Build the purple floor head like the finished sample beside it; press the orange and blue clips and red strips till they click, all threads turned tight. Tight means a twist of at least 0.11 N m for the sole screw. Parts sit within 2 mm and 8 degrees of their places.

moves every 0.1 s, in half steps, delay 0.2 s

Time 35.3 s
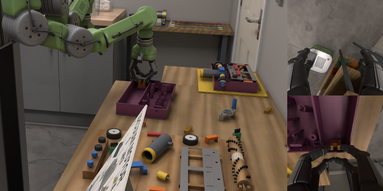C520 R505610623502598520401498517021t518483646i518519646m482505641r482495641e449560558 L436608708500600500595500531126t518574647i518426647m482426647r482574647e426560633

hold
hold
hold
R498500500t500526488i500462479m500476485r500524485
Rt500509497i500485495m500491496r500509496
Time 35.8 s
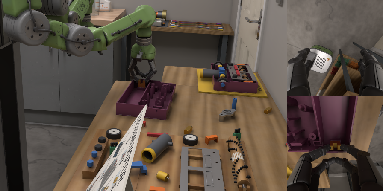C520 R505610623502598519401499517021t518483646i518519646m482505641r482495641e449560558 L436608708500600500595500531126t518574647i518426647m482426647r482574647e426560633

R498500498t500499500i500500501m500500501r500500501
Ri500501500m500501500r500499500
Rt500499499i500502499m500501499r500499499
Rt500499499i500502499m500501499r500499499
Rt500496500i500505500m500507501r500493501
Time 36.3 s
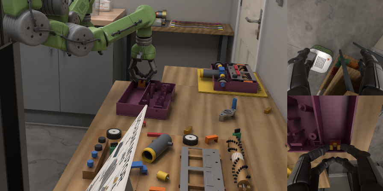C520 R505610623502598519401499517025t518479646i518521646m482507642r482493642e449560558 L436608708500600500595500531126t518574647i518426647m482426647r482574647e426560633

Rt500497501i500506501m500512503r500488503
Rt500498501i500507501m500513504r500487504
Rm500511503r500489503
Rt500499500i500506501m500507502
Rr500496501
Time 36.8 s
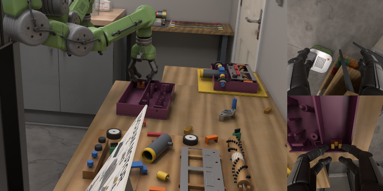C520 R505610623502598519401499517033t518476647i518525646m482520645r482480646e449560558 L436608708500600500595500531126t518574647i518426647m482426647r482574647e426560633

Rm500502501
hold
hold
R498490498
R498480498
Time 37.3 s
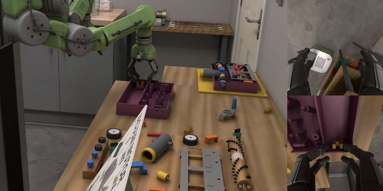C520 R505610623502598519401499517036t518475647i518528647m482524647r482476646e449560558 L436608708500600500595500531126t518574647i518426647m482426647r482574647e426560633

R498466498i500498500
R498460498i500496500
R498470498i500495500
hold
hold
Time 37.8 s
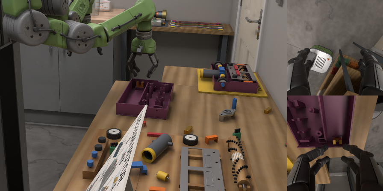C520 R505602623502598519401499517035t518475647i518526647m482524647r482476646e449557559 L436608708500600500595500531126t518574647i518426647m482426647r482574647e426560633

hold
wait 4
R508490472498500498500t500497500i500503500m500503500r500496500
R521482443
R533486408496500498500r500497500
R542496382494498496500
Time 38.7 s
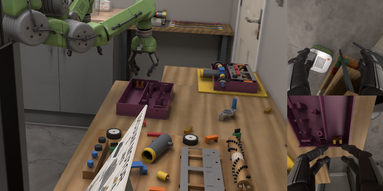C520 R507601619503598518401500517035t518474647i518525647m482525647r482474647e449557556 L436608708500600500595500531126t518574647i518426647m482426647r482574647e426560633

R547500371494498496500
R549500369494498496500
R547500369494500496500
R547500369494500496500
R549498369494498496500e510486461 Le500502500
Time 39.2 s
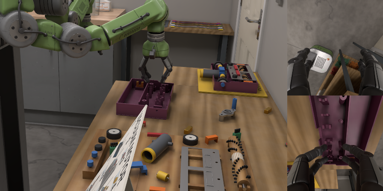C520 R519600588506599514401503516038t518473647i518527647m482527647r482473647e449557543 L436608708500600500595500531126t518574647i518426647m482426647r482574647e426560633

R549498369494498496500
R549500369494500494500
R547502369492500494500
R549498369492498494500
R549498369494498496500
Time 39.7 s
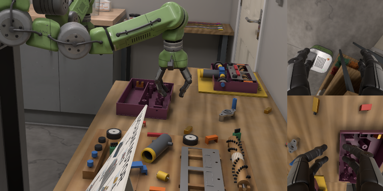C520 R533600553509599510401507515038t518473647i518527647m482527647r482473647e454555533 L436608708500600500595500531126t518574647i518426647m482426647r482574647e426561633

R547498369494500496500
R547498371494500494500
R549498369494498494500
R549498369494498494500
R549498371494500494500
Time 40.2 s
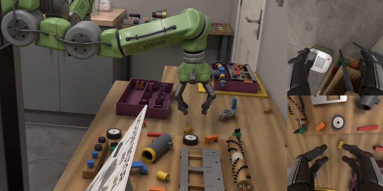C520 R547600518512599505401511513038t518473647i518527647m482527647r482473647e465550521 L436608708500600500595500531126t518574647i518426647m482426647r482574647e426561633

R549498371494500494500
R549498371492500494500
R546498377494498494500
R537504404494498494500
R525510435
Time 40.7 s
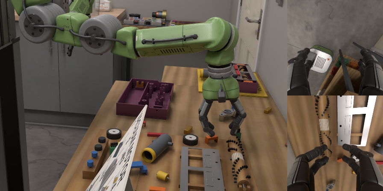C520 R560600483515599501402515511039t518473647i518527647m482527647r482473647e479540505 L436608708500600500595500531126t518574647i518426647m482426647r482574647e426561633

R512508467
hold
hold
hold
L498500500
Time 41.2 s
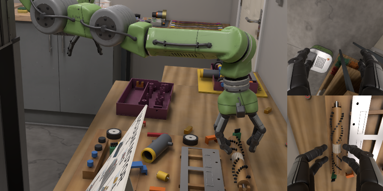C520 R565602471517599499402517510039t518473647i518527647m482527647r482473647e483536500 L436608708500600500595500531126t518574647i518426647m482426647r482574647e426561633

hold
R500500502
hold
R498498502
hold
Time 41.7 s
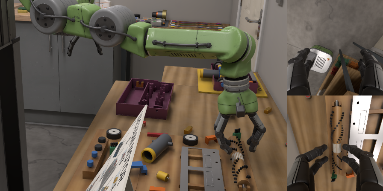C520 R566602471517599498402517510039t518473647i518527647m482527647r482473647e483536501 L436608708500600500595500531126t518574647i518426647m482426647r482574647e426561633

hold
R498516498
R498534496500502500500
R496540498
R498534500
R498518500
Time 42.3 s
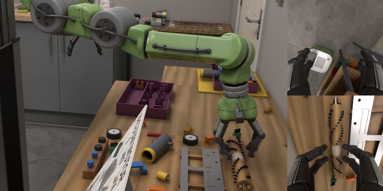C520 R565608471517599498402517511039t518473647i518527647m482527647r482473647e484538500 L436608708500600500595500531126t518574647i518426647m482426647r482574647e426561633

R498504500
hold
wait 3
Rt500505500i500494500m500494500r500505500
R498500500t500511500i500488500m500489500r500511500
Rt500512500i500487500m500488500r500512500
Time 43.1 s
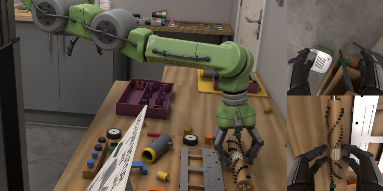C520 R566611471517599498402517511038t518473647i518527647m482527647r482473647e484539500 L436608708500600500595500531126t518574647i518426647m482426647r482574647e426561633

Rt500503500i500498499m500498499r500503500
Rt500509496i500482493m500483493r500515494
R496498500t500520490i500468483m500468484r500529485
R498478500t500527486i500460477m500460478r500539478
R498454500i500463480
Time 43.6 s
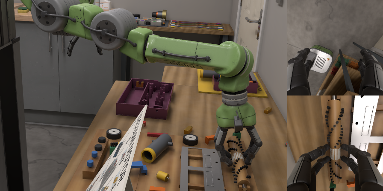C520 R566611471517599498402517511026t518479647i518521647m482522647r482478647e484539500 L436608708500600500595500531126t518574647i518426647m482426647r482574647e426561633

R498440502t501524488i500465481
R492444508m500462480r500537480
R476462537500500502500
R458482572500500504500
R443496601500502504500
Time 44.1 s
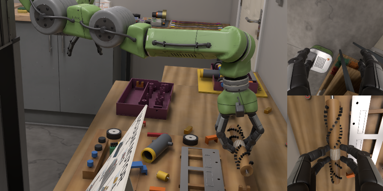C520 R565600472517598498402517511021t517481645i518518645m482521646r482479646e481538503 L436608708500600500595500531126t518574647i518426647m482426647r482574647e426561633

R434498618500502506500
R429500624
R430498622502500506500
R430500620502502508500
R430500620502502508500
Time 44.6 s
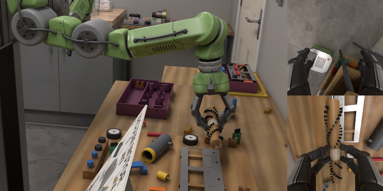C520 R548598500514599498402514512021t517481645i518518645m482521646r482479646e463551519 L436608708500600500595500531126t518574647i518426647m482426647r482574647e426561633

R430502622502500508500
R430500622502500508500
R430500622
R430500622502502506500i499466482m499462480r499537480
R430502622502502508500
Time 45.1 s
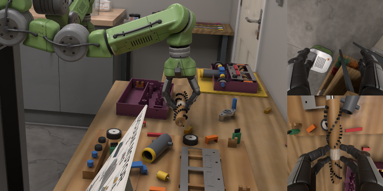C520 R530598533509600498401509513021t517481645i518518645m482521646r482479646e448556530 L436608708500600500595500531126t518574647i518426647m482426647r482574647e426561633

R430500622502500508500
R430500620502500506500
R430500620502502506500
R430500620502502508500
R434502614
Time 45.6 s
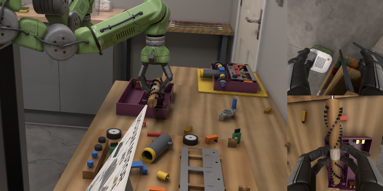C520 R511598565504600499401505514021t517481645i518518645m482521646r482479646e440557538 L436608708500600500595500531126t518574647i518426647m482426647r482574647e426561633

R447512589502500504500t502523489i499466482m499462480r499537480
R463520558502500504500i499466482m499462479r499537479
R482516529i499466482m499462479r499537479
Ri499466482m499462479r499537479e498480502
Ri499466482m499462479r499537479
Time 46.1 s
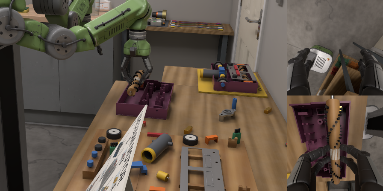C520 R498601588500600499401500515021t518481645i518518645m482521646r482479646e438559544 L436608708500600500595500531126t518574647i518426647m482426647r482574647e426561633

R498498498i499466482m499462479r499537479
R498502498i499466482m499462479r499537479
R498514500i498466482m499462479r499537479
R498526498502502500500i498466482m498462479r498537479e496506496 Le500502500
R498532498502504500500i498466482m498462479r498537479
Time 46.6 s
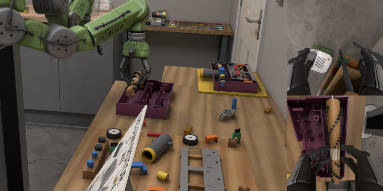C520 R498602589500600500401500515021t518481645i518518645m482521646r482479646e438559544 L436608708500600500595500531126t518574647i518426647m482426647r482574647e426561633

R498530498i498466482m498462479r498537479
R498518498i498466482m498462479r498537479
R496508498i498466482m498462479r498537479
Ri498466482m498462479r498537479
Ri498466482m498462479r498537479
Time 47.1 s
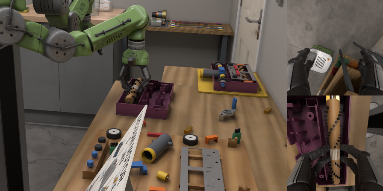C520 R498609589500600501401500517021t518481645i518518645m482521646r482479646e437561543 L436608708500600500595500531126t518574647i518426647m482426647r482574647e426561633

Ri498466483m498462479r498537479
Ri498466483m498462479r498537479
Ri498466483m498462479r498537479
Ri498466482m498462479r498537479
Ri498466482m498462479r498537479
Ri498466482m498462479r498537479
Ri498466482m498462479r498537479
R498498496i498466482m498462479r498537479
Ri498466482m498462479r498537479
Ri498466482m498462479r498537479
Ri498466483m498462479r498537479
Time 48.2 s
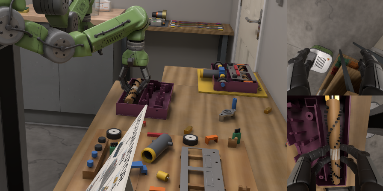C520 R497610589500600501401500517021t518481645i518518646m482521646r482479646e437561543 L436608708500600500595500531126t518574647i518426647m482426647r482574647e426561633

Ri498466483m498462479r498537479
Rt501512495i499482493m499479492r499521492
R498500498t500500499i500499500m500499500r500501500
Rt500499500i500501500m500501500r500499500
R498500498t500499500i500501500m500501500r500499500
Ri500502500m500502500
hold
R498496498
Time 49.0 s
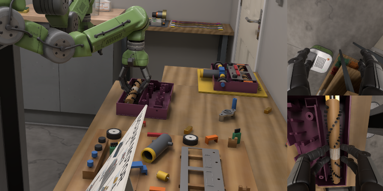C520 R497610589500600501401500517027t517478646i518521646m482523646r482477646e437561543 L436608708500600500595500531126t518574647i518426647m482426647r482574647e426561633

R498488498i500500499
R498474498
R498460498t501498500i500502500r500499500
R498464498t501498501i500503501
R500480498t501498501
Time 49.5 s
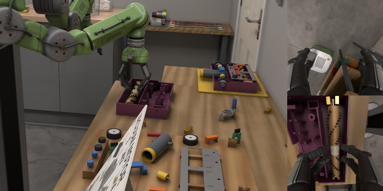C520 R497605589500600501401500517027t518479646i518521646m482524646r482477646e437559543 L436608708500600500595500531126t518574647i518426647m482426647r482574647e426561633

Rt500498501
hold
Rt500499500i500501500
R497496482500512500500t500499500m500501500r500499500
R493492450500536500500i500501500
